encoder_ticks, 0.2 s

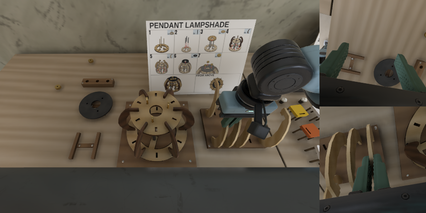R joints 122 53 -98 134 91 -85 -99, 362 -200 160, 0 1 -100, 0 100 1, 5. L joints 142 76 -99 119 -85 110 -46, 395 425 279, -2 21 -98, 100 5 -1, 76. Torso joints 419. Base. Head 0 57. Camera 178 0 532, 54 0 -84, 0 -100 0
3431,2648,938,3572,3083,1079,921,5,3663,2911,917,3397,1082,3301,1522,76,419,0,0,2048,2048,2697

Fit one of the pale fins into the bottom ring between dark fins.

3447,2649,954,3572,3110,1066,919,0,3663,2911,917,3397,1082,3301,1522,76,419,0,0,2048,2047,2697
